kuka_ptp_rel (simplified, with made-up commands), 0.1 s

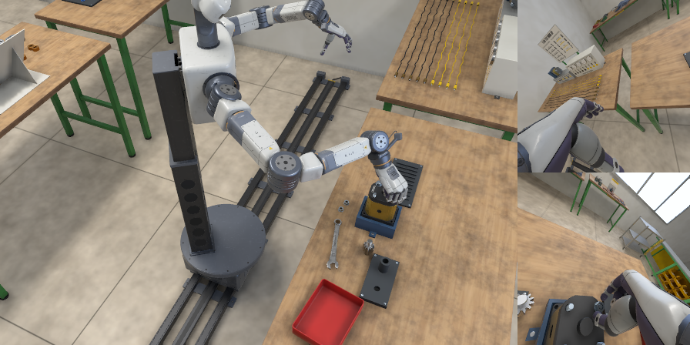R joints 69 68 -72 88 46 -83 84, 583 -530 183, 1 0 -100, 48 -88 0, 11, tips 16 28 124, 15 66 125, 7 42 72, -10 40 66, -22 40 58. L joints 69 45 -52 108 52 -93 49, 590 205 298, 0 0 -100, -100 0 0, 96, tips 15 12 123, 21 -106 124, 4 -106 125, -13 -107 122, -28 -104 102. Torso joints 815. Base. Camera 9 -1438 1372, 9 68 -73, 99 -17 -3

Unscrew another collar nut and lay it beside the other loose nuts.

R: PTP_REL {A1 2.12, A2 -3.57, A3 -1.64, A4 -5.17, A5 1.24, A6 -5.90, A7 8.58}
R: GRIP(9.9)
R: SET_thumb({thumb_x -0.5, thumb_y 1.6, thumb_z 0.0})
R: SET_index({index_x 0.1, index_y -2.4, index_z 0.0})
R: SET_middle({middle_x -0.4, middle_y 1.3, middle_z 1.0})
R: SET_little({little_x 0.4, little_y -0.5, little_z 1.0})
L: PTP_REL {A1 -0.01, A2 0.01, A3 0.00, A4 0.07, A5 -0.01, A6 -0.02, A7 0.04}
